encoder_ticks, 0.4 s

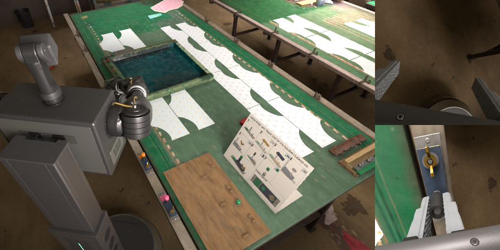R joints 73 -14 -114 42 -64 3 110, 551 21 830, 0 1 -100, -64 77 0, 18. L joints 56 79 -99 117 -17 -26 -71, 429 427 894, 50 -18 -85, 0 -98 21, 110. Torso joints 847. Base. Camera -552 -537 1960, 71 11 -70, 15 -99 -1
2879,1892,747,2531,1322,2083,3304,18,2681,2944,922,3375,1849,1756,1236,110,847,0,0,2048

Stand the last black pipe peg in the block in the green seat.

2865,1883,737,2502,1329,2088,3292,0,2681,2944,922,3376,1849,1755,1236,110,847,0,0,2048
